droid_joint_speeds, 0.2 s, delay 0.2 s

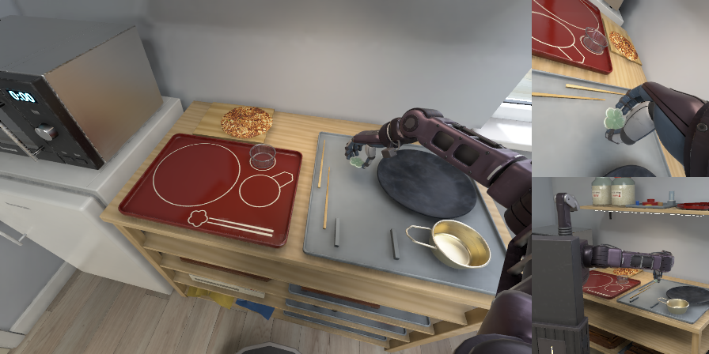R joints 67 63 -74 73 97 -48 -26, 564 -359 900, 0 0 -100, 88 47 0, 36, tips 12 14 104, 18 63 105, 3 61 105, -10 56 102, -23 58 92. Torso joints 661. Base. Head -10 48. Camera 128 -17 1380, 65 -11 -75, -17 -98 0

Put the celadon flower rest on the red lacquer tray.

[0.01, 0.00, -0.02, 0.11, -0.07, 0.01, 0.11, 0.73, 0.000, 0.000, 0.000, 0.000, 0.000, 0.000, 0.000, 0.000, 0.000, 0.000, 0.000, 0.000, 0.000, 0.000, 0.000, 0.000, 0.000, 0.000, 0.00, 0.00, 0.00]
